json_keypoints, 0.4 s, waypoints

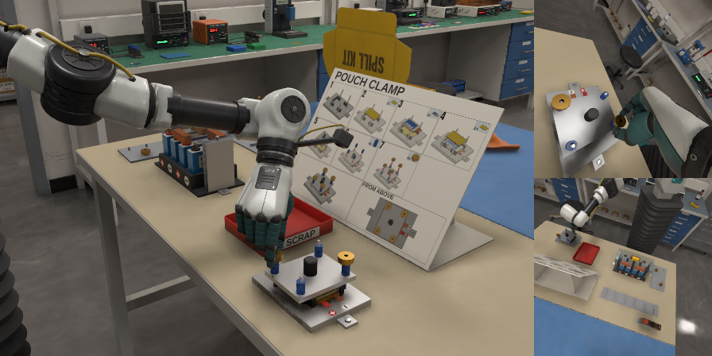R 132 -763 75, 0 0 -100, -99 -16 0, 14, tips 16 27 125, 15 66 126, 7 45 69, -10 41 62, -22 40 56. Base. Camera -525 -1067 514, 83 40 -40, 43 -90 -1
{"arm": {"points": [131.5, -763.0, 194.8, 148.3, -760.1, 74.8, 114.8, -765.4, 74.7], "thumb": [15.5, 26.5, 125.0], "index": [14.7, 65.6, 126.2], "middle": [6.8, 45.2, 69.4], "ring": [-9.7, 41.2, 61.7], "little": [-21.6, 40.4, 55.9]}, "base": [0.0, 0.0, 0.000]}

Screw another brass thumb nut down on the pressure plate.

{"arm": {"points": [131.3, -763.0, 194.4, 147.1, -760.3, 74.4, 115.7, -765.2, 74.4], "thumb": [-0.2, 29.6, 125.0], "index": [29.4, 63.2, 126.1], "middle": [6.7, 45.1, 69.4], "little": [-21.2, 40.5, 55.5]}, "base": [0.1, 0.2, 0.000]}
